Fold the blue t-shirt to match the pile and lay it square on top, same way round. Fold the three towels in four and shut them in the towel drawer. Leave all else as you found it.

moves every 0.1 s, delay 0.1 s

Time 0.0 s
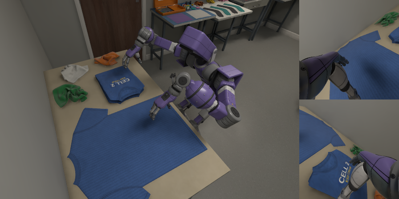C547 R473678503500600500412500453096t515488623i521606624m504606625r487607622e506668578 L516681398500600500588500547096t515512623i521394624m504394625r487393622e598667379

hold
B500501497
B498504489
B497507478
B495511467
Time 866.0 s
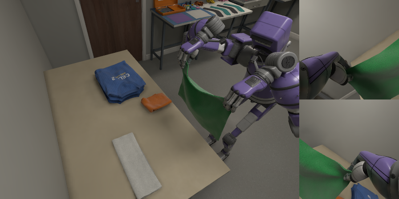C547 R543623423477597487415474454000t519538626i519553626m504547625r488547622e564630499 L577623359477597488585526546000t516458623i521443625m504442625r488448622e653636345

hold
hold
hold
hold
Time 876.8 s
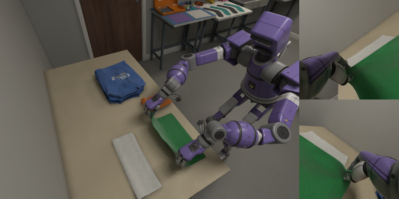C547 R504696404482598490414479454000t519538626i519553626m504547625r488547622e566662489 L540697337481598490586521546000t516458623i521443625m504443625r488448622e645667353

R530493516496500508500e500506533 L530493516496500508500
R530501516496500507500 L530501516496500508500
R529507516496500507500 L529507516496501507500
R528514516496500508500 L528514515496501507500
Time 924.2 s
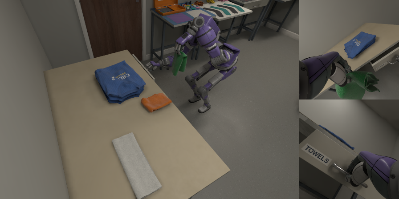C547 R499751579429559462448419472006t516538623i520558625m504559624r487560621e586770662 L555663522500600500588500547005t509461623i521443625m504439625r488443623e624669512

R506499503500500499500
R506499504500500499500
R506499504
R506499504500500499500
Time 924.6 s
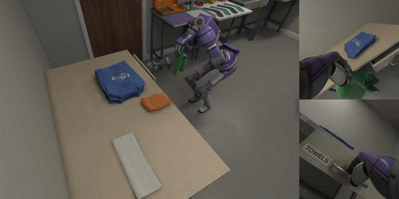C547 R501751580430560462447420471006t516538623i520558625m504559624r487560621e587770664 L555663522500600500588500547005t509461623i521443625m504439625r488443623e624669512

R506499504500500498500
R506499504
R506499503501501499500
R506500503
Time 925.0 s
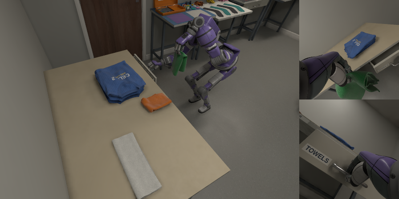C547 R503751581431562462446421471006t516538623i520558625m504559624r487560621e587770665 L555663522500600500588500547005t509461623i521443625m504439625r488443623e624669512

R507500504500500499500
R507499504500500498500
R506499503
R505500503501500499500
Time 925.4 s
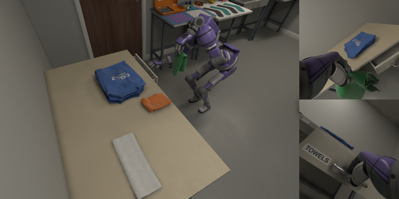C547 R506751583432563463444422470006t516538623i520558625m504559624r487560621e588770667 L555663522500600500588500547005t509461623i521443625m504439625r488443623e624669512

R506500504
R507499504500500499500
R506499504500500498500
R506499503
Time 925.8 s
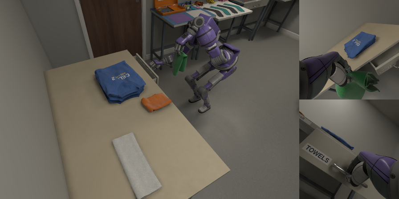C547 R508751584432564463444423470006t516538623i520558625m504559624r487560621e589771668 L555663522500600500588500547005t509461623i521443625m504439625r488443623e624669512

R506500503501500499500
R506500503
R506499504500500499500
R506499504500500498500
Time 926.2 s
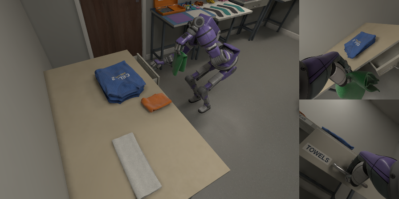C547 R510751585433565464443424469006t516538623i520558625m504559624r487560621e590771669 L555663522500600500588500547005t509461623i521443625m504439625r488443623e624669512

R506499503
R506500503501500499500
R507500504501500499500
R507499504
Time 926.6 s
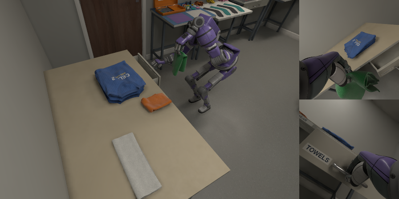C547 R512751586434566464442425468006t516538623i520558625m504559624r487560621e591771671 L555663522500600500588500547005t509461623i521443625m504439625r488443623e624669512

R506499503500500498500
R506499503
R506500503
R506500503501501499500
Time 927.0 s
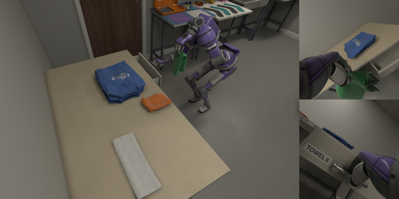C547 R515751587435567465441426468006t516538623i520558625m504559624r488560621e591771672 L555663522500600500588500547005t509461623i521443625m504439625r488443623e624669512

R506499503
R506499503500500498500
R506499504
R506499504500500499500
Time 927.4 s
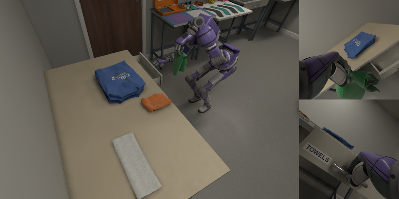C547 R516751588436568466440427467005t516538623i520558625m504559624r487560621e592771673 L555663522500600500588500547005t509461623i521443625m504439625r488443623e624669512

R506499503501500499500
R506499503
R506499503501500498500
R507499504
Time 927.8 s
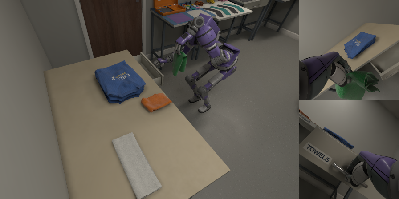C547 R519751590437570466439428467005t516538623i520558625m504559624r488560621e593771674 L555663522500600500588500547005t509461623i521443625m504439625r488443623e624669512

R506499504
R506499504500500499500
R506499503
R506499503500500499500
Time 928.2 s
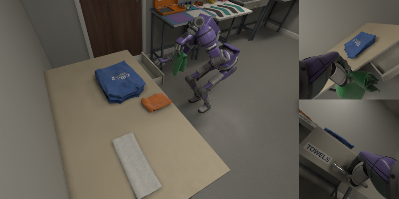C547 R521751591438571467438430466005t516538623i520558625m504559624r488560621e594771675 L555663522500600500588500547005t509461623i521443625m504439625r488443623e624669512

R506499503500500499500
R506499503501500498500
R506499504
R506499504
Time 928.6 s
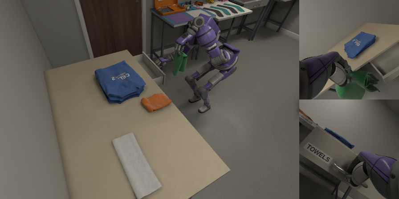C547 R523751592439572467437431465005t516538623i520558625m504559624r488560621e595771676 L555663522500600500588500547005t509461623i521443625m504439625r488443623e624669512

R506499503500501499500
R506499503
R506499503500500498500
R506499504
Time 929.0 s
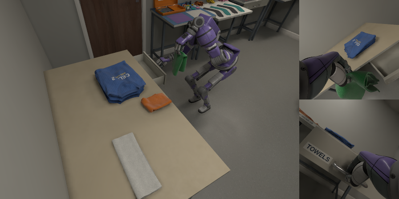C547 R525751593440573468436432465005t516538623i520558625m504559624r487560621e596771677 L555663522500600500588500547005t509461623i521443625m504439625r488443623e624669512

R506499504501500499500
R507499504501500499500
R506499503
R506499503500500499500
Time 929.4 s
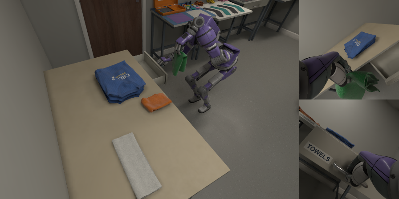C547 R528751594441574468435433464005t516538623i520558625m504559624r488560621e597771678 L555663522500600500588500547005t509461623i521443625m504439625r488443623e624669512

R506499503
R505499503500500499500
R504499502
R502499501500500499500
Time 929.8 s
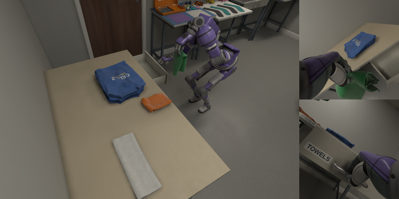C547 R530751595442575469434434464005t516538623i520558625m504559624r488560621e598771679 L555663522500600500588500547005t509461623i521443625m504439625r488443623e624669512

hold
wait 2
B499500500
B497500500
B494500500
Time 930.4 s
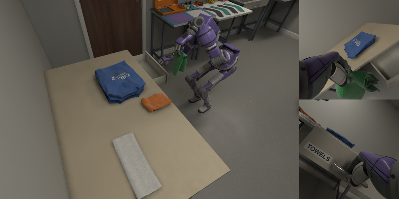C547 R530751595442575469434434464005t516538623i520557625m504559624r488560621e598771679 L555663522500600500588500547005t509461623i521443625m504439625r488443623e625669512

B493500500
B491500500
B490500500
B488500500
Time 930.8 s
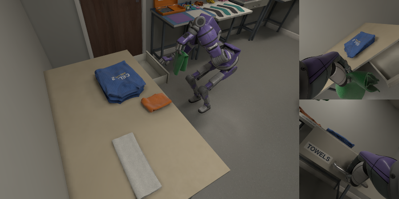C547 R532751597442575469434434464005t516538623i520558625m504559624r488560621e600771681 L558663523500600500588500547005t509461623i521443625m504439625r488443623e627669513

B486500500
B485500500
B485500500
B484500500
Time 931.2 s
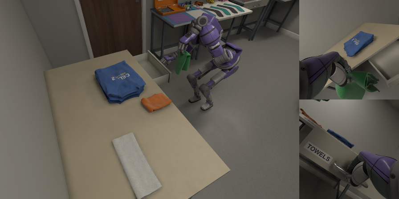C547 R537751599442575469434434464005t516538623i520557625m504559624r488560621e605771683 L563663526500600500588500547005t509461623i521443625m504439625r488443623e632669516

B483500500
B483500500
B483500501
B483500501
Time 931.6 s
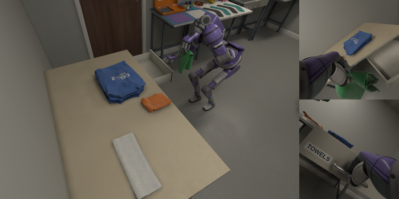C547 R543751603442575469434434464005t516538623i520557625m504559624r488560621e611771687 L569663529500600500588500547005t509461623i521443625m504439625r488443623e638669519

B483500500
B484500500
R502499500 B485500500
R503499501 B505500500
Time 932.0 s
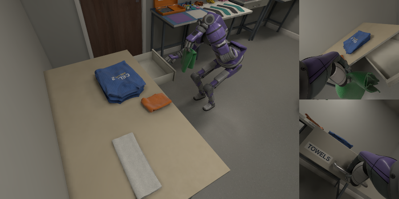C547 R548751605442575469434434464005t516540622i520560626m504561625r487562622e617771689 L575663532500600500588500547005t509461623i521443625m504439625r488443623e644669522

hold
Rr501493498
Ri500483493m500493497r500497499
Rt503522489m500492497
